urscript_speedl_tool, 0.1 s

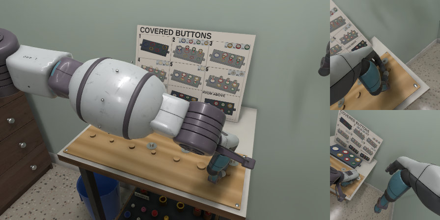R 272 161 307, 0 100 0, 34 0 94, 119, tips 21 -14 152, 30 130 154, 6 130 155. L 146 483 416, 1 100 1, -54 1 -84, 6, tips 24 -37 134, 27 -73 136, 9 -54 88. Camera 486, 0 55 83, 100 1 0

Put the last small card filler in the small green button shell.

speedl(in_tool([0.000, 0.000, 0.000, 0.00, 0.00, 0.00]), a=5) # right
rq_move(0) # right
set_thumb([0.000, 0.000, 0.000]) # right
set_index([0.000, 0.000, 0.000]) # right
set_middle([0.000, 0.000, 0.000]) # right
speedl(in_tool([-0.021, -0.019, -0.116, 0.00, 0.00, 0.52]), a=5) # left
rq_move(255) # left
set_thumb([0.000, 0.000, 0.000]) # left
set_index([0.000, 0.000, 0.000]) # left
set_middle([0.000, 0.000, 0.000]) # left
